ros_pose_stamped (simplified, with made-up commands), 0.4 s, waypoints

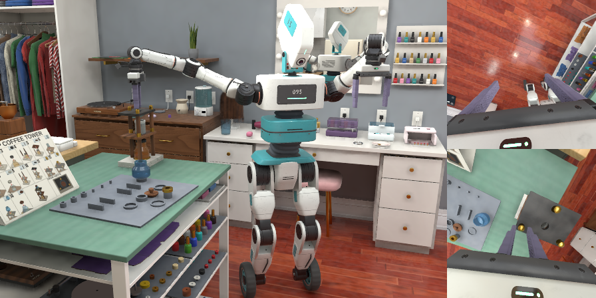R -16 -777 324, 0 0 -100, -96 27 0, 30. L 497 195 375, 0 0 -100, 0 -100 0, 128. Base. Camera 2146 -770 654, -95 19 -25, 20 98 0
right_pose: {position: {x: -0.0155, y: -0.7769, z: 0.3237}, orientation: {x: -0.603, y: 0.798, z: 0.000, w: 0.001}}
right_gripper: {position: 0.0301}
left_pose: {position: {x: 0.4968, y: 0.1954, z: 0.3748}, orientation: {x: 1.000, y: 0.000, z: 0.000, w: 0.001}}
left_gripper: {position: 0.1280}
base: {forward: 0.0000, left: 0.0000, turn_left: 0.000}

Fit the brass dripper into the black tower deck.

right_pose: {position: {x: -0.0041, y: -0.7798, z: 0.3378}, orientation: {x: -0.610, y: 0.792, z: -0.002, w: -0.003}}
right_gripper: {position: 0.0661}
left_pose: {position: {x: 0.4968, y: 0.1953, z: 0.3749}, orientation: {x: 1.000, y: 0.000, z: 0.000, w: 0.001}}
base: {forward: 0.0001, left: -0.0001, turn_left: 0.000}
